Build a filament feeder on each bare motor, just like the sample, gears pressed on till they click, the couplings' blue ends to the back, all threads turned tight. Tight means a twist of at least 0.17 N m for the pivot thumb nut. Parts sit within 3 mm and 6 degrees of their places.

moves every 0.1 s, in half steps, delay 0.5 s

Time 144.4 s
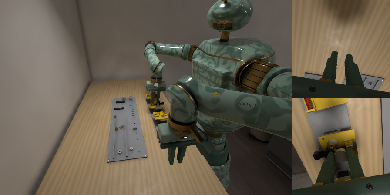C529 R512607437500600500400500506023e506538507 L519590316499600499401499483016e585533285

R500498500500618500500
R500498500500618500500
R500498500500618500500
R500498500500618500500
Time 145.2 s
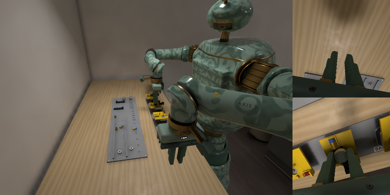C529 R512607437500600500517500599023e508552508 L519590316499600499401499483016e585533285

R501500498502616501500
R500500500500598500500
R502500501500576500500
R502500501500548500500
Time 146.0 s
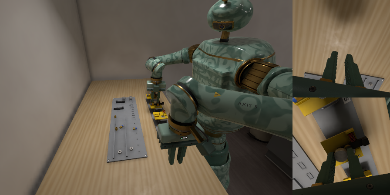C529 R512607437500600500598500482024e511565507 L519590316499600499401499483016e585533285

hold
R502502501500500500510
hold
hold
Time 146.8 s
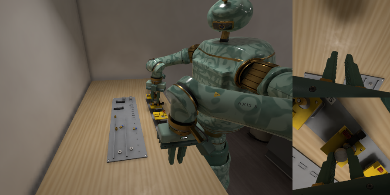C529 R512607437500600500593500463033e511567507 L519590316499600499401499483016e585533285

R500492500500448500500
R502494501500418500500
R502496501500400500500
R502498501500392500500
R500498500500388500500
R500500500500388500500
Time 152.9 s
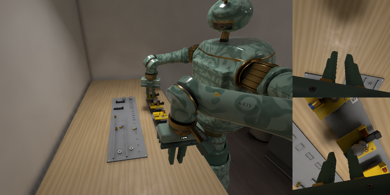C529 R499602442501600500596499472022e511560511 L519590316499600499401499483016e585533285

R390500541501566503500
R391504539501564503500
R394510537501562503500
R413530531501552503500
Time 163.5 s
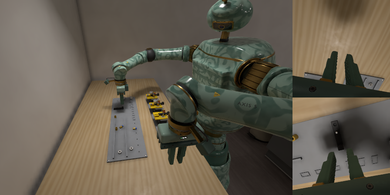C529 R459613443501600499485501599022e504547497 L519590316499600499401499483016e585533285

hold
R503498499
hold
R502498501
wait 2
R502510501
R502522501
R500532500
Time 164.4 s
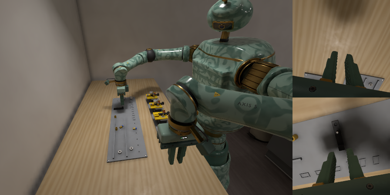C529 R459614442500600499485501599022e504547497 L519590316499600499401499483016e585533285

R500532500
R502530501
R501524503
R500516500
R500510500
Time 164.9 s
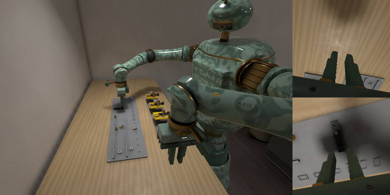C529 R459617442500600499485501599022e504549497 L519590316499600499401499483016e585533285

R500504500
hold
hold
R502498501500498500478
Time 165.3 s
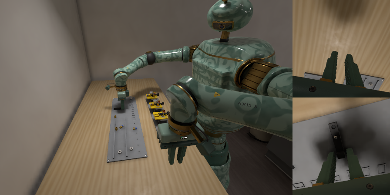C529 R459623443500600500485500599022e504552496 L519590316499600499401499483016e585533285

hold
hold
hold
hold
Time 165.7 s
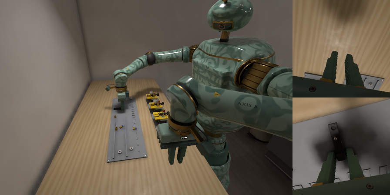C529 R459624443500600500485501599022e504553496 L519590316499600499401499483016e585533285

hold
R500482500
R503460499
R504430497
R510412494
R527424478
R550452461e500484500
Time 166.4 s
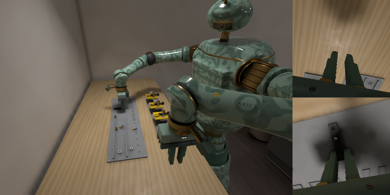C529 R459623443500600500484500599013e504552496 L519590316499600499401499483016e585533285

R574478442500502500500
R592492429
R603500421501502498500
R604500419499502497500
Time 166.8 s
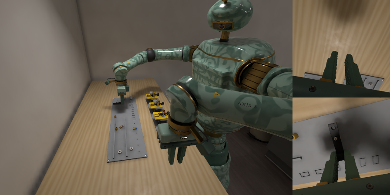C529 R460609441500600499484501599013e504544498 L519590316499600499401499483016e585533285

R605500418498502499500
R604500419498502499500
R604500419500502500500
R602500419500504500500
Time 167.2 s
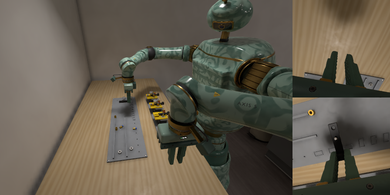C529 R476604429499600500485500599013e503544494 L519590316499600499401499483016e585533285

R605498418
R602498419
R603498421498502499500
R597500425
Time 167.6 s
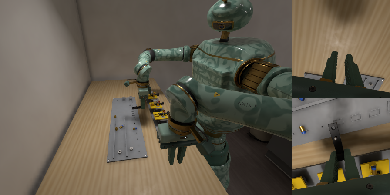C529 R497605412500600499487501599013e502546481 L519590316499600499401499483016e585533285

R580500439500502500500
R558500454
R534502475
R515506490498500499500
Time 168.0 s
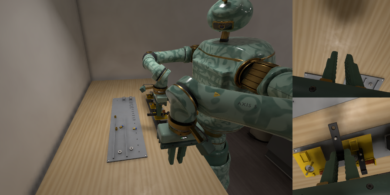C529 R518605394500600500488500599013e505549462 L519590316499600499401499483016e585533285

hold
hold
hold
hold
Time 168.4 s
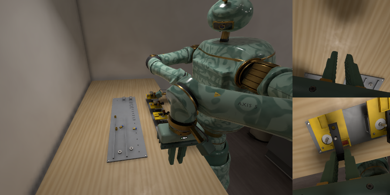C529 R534605382500600500490500599013e509550449 L519590316499600499401499483016e585533285

R499504502
R499510502500498500500
R499512502
R502512501
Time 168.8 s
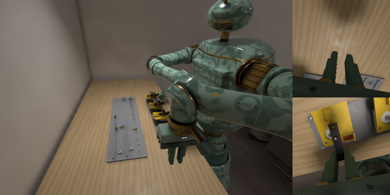C529 R534606381500600499490501599013e509550449 L519590316499600499401499483016e585533285

R502512501
R502512501500498500500
R500508504500494500500
R499506506500488500500
R500506504
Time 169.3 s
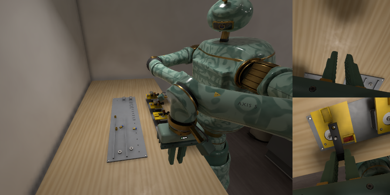C529 R534608382500600499489501599013e509552449 L519590316499600499401499483016e585533285

R501508503
R500508500
R500506500
hold
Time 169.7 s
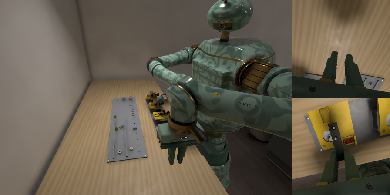C529 R534610382500600500486501599013e509553450 L519590316499600499401499483016e585533285

hold
hold
R502498501500502500510
R502498501500502500509
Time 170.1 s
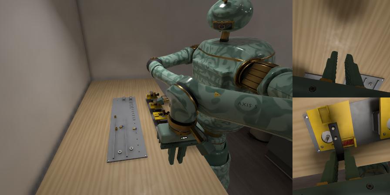C529 R534612382501600500483500599013e509554450 L519590316499600499401499483016e585533285

R500500500500500500500
R500500500
hold
hold
R502480501
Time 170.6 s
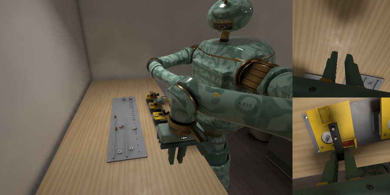C529 R534612382501600500484500599022e509554450 L519590316499600499401499483016e585533285

R499458502 L499498502500502500509
R495428513 L493498510500508500500
R488410530e483450527 L482500522500520500500
R476414562e476454558 L461500543500538500500e447484515
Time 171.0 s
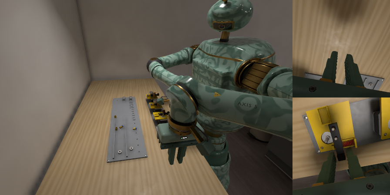C529 R534612382501600500484500599022e510554450 L519590316499600499401499483016e585533285

R464438589 L444498563500556500500
R455466610 L431498579500570500500
R452490620 L428502584500576500500
R452498624 L424510584502578501500
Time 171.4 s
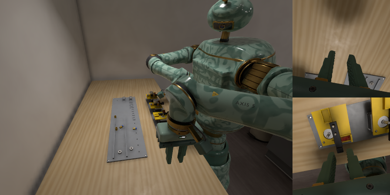C529 R533599385500600499484501599022e507546452 L517590318499600499401499490025e582533286

R451500626 L423524586502578501500
R451500626 L425550585501576503500
R452502624 L430574581501572503500
R451500626 L439592567501562503500e436560561
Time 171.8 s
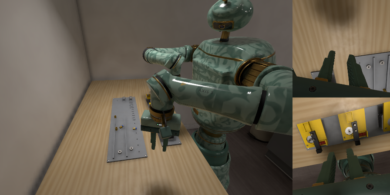C529 R525590406500600499484501599022e502541474 L504590333500600499407501536025e564530293

R452500624 L456592549501546503500
R452500624 L476570528501526503500
R452500624 L492542511499512502500
R451500626 L497520501
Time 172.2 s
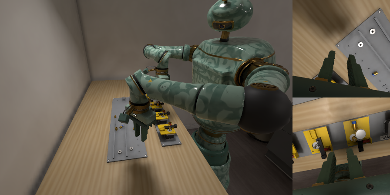C529 R515590431500600499484501599022e505539503 L488600350500600499439501579025e545538306

R451502626
R451502626
R452500624
R455500619
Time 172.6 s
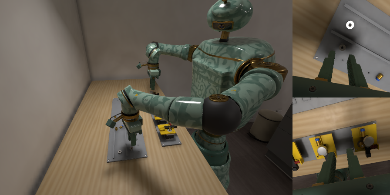C529 R505590457500600499484501599022e517538528 L482615357500600499458501591025e538547314

R460502605
R469502579
R481500549
R491500525
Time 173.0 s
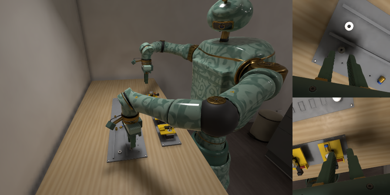C529 R495590482500600499484501599022e533537543 L482616357500600499459501591025e538548314

hold
hold
hold
L502508501
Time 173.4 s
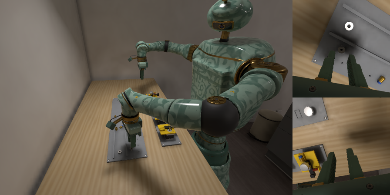C529 R489590499500600499484501599022e541538548 L482616357500600499458501591025e538548314

L502516501502500501500
L502522501
L503524499
L503522499
L502518501
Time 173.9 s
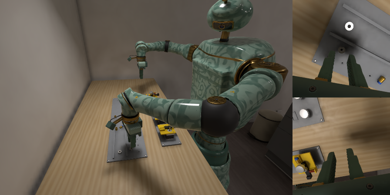C529 R488590500500600499484500599022e541538549 L482616357500600499458501591025e538548314

L500512500
L500508500
hold
hold
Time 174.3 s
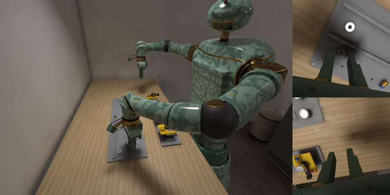C529 R488590500500600500484500599022e541538549 L482620357499600500458500591025e539551314

L502498501500498500482
hold
L500498500500500500500
hold
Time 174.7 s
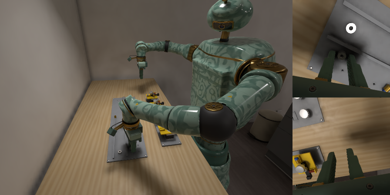C529 R488590500500600500484500599022e541538549 L482623357499600500459500591025e539552315

hold
hold
L502482501
L502460501
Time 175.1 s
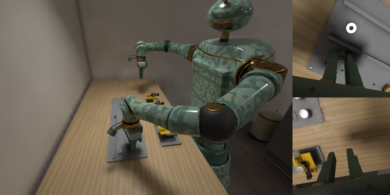C529 R488590500500600500484500599022e541538549 L482623357499600500458500591014e539552315

L504428502
L507410508500498500500
L521420525500492500500
L536444547501486498500
L553472571501480498500e492464511
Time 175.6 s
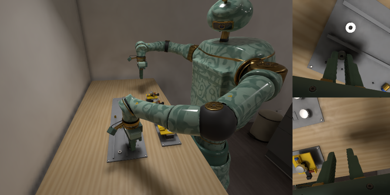C529 R488590500500600500484500599022e541538549 L482619357499600500458500591014e539550314

L565490587499476497500
L574500596498472499500
L574500599500472500500
L574500599500472500500
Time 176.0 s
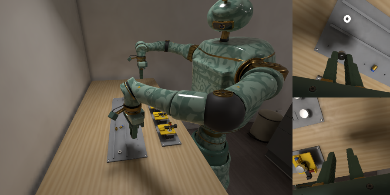C529 R488590500500600500484500599022e541538549 L486604362499600500453499588014e539541313

L574500599501472498500
L573498598501472498500
L571498592503474499500
L559500577502478501500
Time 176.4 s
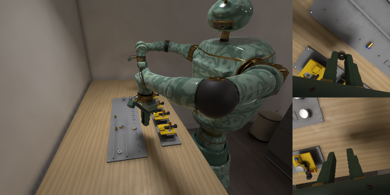C529 R488590500500600500484500599022e541538549 L500603381499600499437500578014e535535319

L542500557500484500500
L524502531501490498500
L511506513
hold
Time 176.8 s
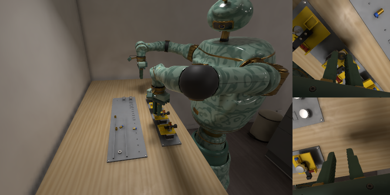C529 R488590500500600500484500599022e541538549 L515603401499600499423499564014e528530333

hold
hold
hold
L500506500
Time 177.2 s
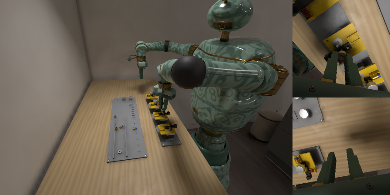C529 R488590500500600500484500599022e541538549 L521604409499600500418500558014e526529340

L499514502499500502500
L499516502
L502514501
L503512499
L503512499
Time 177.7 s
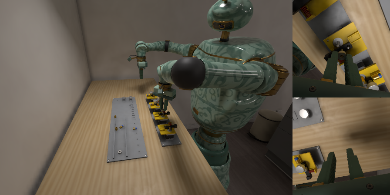C529 R488590500500600500484500599022e541538549 L521604409499600500418499558014e526530340

L500508500
L500506500
hold
hold
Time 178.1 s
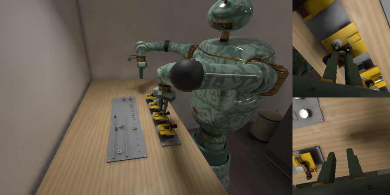C529 R488590500500600500484500599022e541538549 L521608409499600499418499558014e525532341

hold
L502500501500500500510
L502500501500500500507
hold
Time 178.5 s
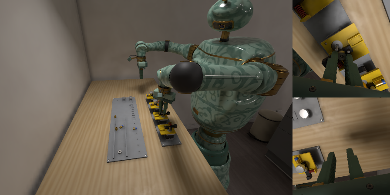C529 R488590500500600500484500599022e541538549 L521609409499600499418499558014e525533341

hold
hold
hold
L500484500
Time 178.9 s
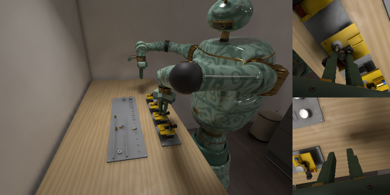C529 R488590500500600500484500599022e541538549 L521610409499600499418499558021e525533341

L497472496500502500503
L486474484500504500500
L470486466500508500500
L450494441500514500500
L432498423500520500500
L423500411500524500500
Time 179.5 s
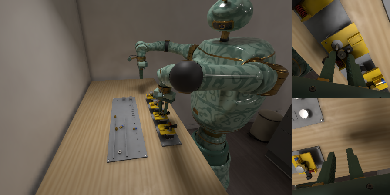C529 R488590500500600500484500599022e541538549 L520607409499600500419499558024e526531340

L420500408500524500500
L417500406499524502500
L417500406499524502500
L418500407499526502500
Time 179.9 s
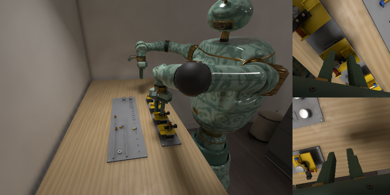C529 R488590500500600499484500599022e541538549 L511605398499600500425499566024e529533331

L418500407500526500500
L417502408500524500500
L420510412499522502500
L435530427499520502500
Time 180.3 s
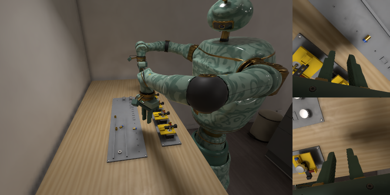C529 R488590500500600499484500599022e541538549 L494605379499600500437500578024e534537320

L451548447499514502500
L472548472499508502500
L488536489
L497520501
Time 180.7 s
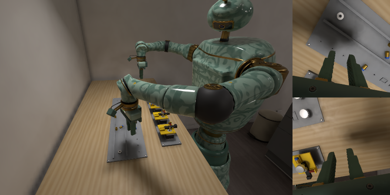C529 R488590500500600500484500599022e541538549 L477606360500600500452500588024e535542318

hold
hold
L500498500
L500500500
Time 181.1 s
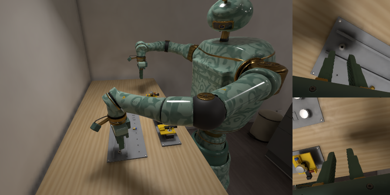C529 R488590500500600500484500599022e541538549 L470615352500600500458500591024e534549321

L500506500
L502516501
L502522501
L502524501
L500520500
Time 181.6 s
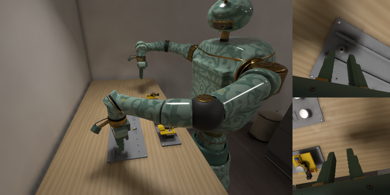C529 R488590500500600500484500599022e541538549 L470616352500600499458500591024e534550321

L500518500
L500512500
L503506499
hold
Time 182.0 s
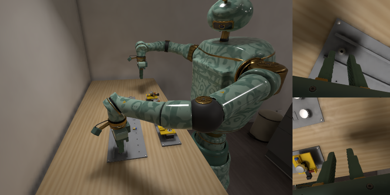C529 R488590500500600500484500599022e541538549 L470619352500600499458500591024e534552321

L501500498
L500500500
L500500500500502500482
hold
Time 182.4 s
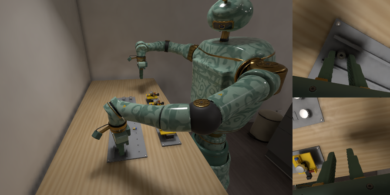C529 R488590500500600500484500599022e541538549 L470623352500600499458500591024e534554322

hold
L502498501
hold
hold
